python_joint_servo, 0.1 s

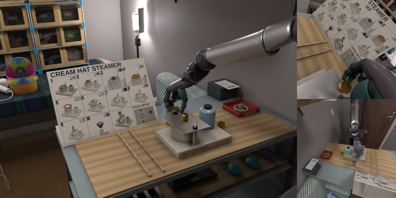R joints -11 22 -5 91 20 33 -30, 605 113 126, -1 -1 -100, 92 40 -2, 32, tips 15 23 124, 24 70 125, 6 70 125, -10 40 66, -22 39 60. Torso joints 593. Base. Camera -161 690 586, 79 -47 -40, -52 -85 -2
arm.servo_j([-0.188, 0.381, -0.080, 1.595, 0.348, 0.581, -0.521])
arm.gripper.move(0.032)
arm.move_thumb(0.015, 0.023, 0.124)
arm.move_index(0.024, 0.070, 0.125)
arm.move_middle(0.006, 0.070, 0.125)
arm.move_ring(-0.010, 0.040, 0.066)
arm.move_little(-0.022, 0.039, 0.060)
torso.move(0.593)
base.move(0.000, 0.000, 0.000)

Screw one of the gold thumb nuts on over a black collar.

arm.servo_j([0.104, 0.486, 0.182, 1.448, 0.544, 0.857, -1.177])
arm.move_thumb(0.014, 0.023, 0.124)
arm.move_middle(0.006, 0.070, 0.126)
arm.move_little(-0.021, 0.039, 0.059)
